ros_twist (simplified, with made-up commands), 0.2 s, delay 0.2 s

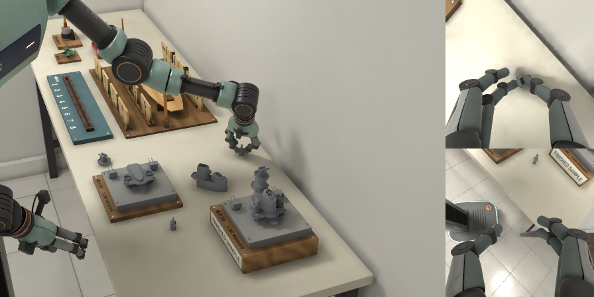R 300 -202 139, 25 55 -79, 97 -11 23, 57, tips 0 -38 145, 12 37 147, -12 37 147. L 528 487 27, -12 42 -90, 98 -11 -18, 15, tips 0 15 147, 12 -25 146, -12 -10 148. Base. Camera 880 -1172 1041, -21 83 -52, 97 25 1

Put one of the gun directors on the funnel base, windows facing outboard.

right_twist: {linear: {x: 0.000, y: 0.000, z: 0.000}, angular: {x: 0.00, y: 0.00, z: 0.00}}
right_gripper: {position: 0.057}
right_thumb: {thumb_x: 0.000, thumb_y: 0.000, thumb_z: 0.000}
right_index: {index_x: 0.000, index_y: 0.000, index_z: 0.000}
right_middle: {middle_x: 0.000, middle_y: 0.000, middle_z: 0.000}
left_twist: {linear: {x: 0.001, y: 0.001, z: 0.062}, angular: {x: 0.00, y: 0.00, z: 0.00}}
left_gripper: {position: 0.000}
left_thumb: {thumb_x: 0.000, thumb_y: 0.000, thumb_z: 0.000}
left_index: {index_x: 0.000, index_y: 0.000, index_z: 0.000}
left_middle: {middle_x: 0.000, middle_y: 0.000, middle_z: 0.000}
cmd_vel: {linear: {x: 0.000, y: 0.000}, angular: {z: 0.00}}
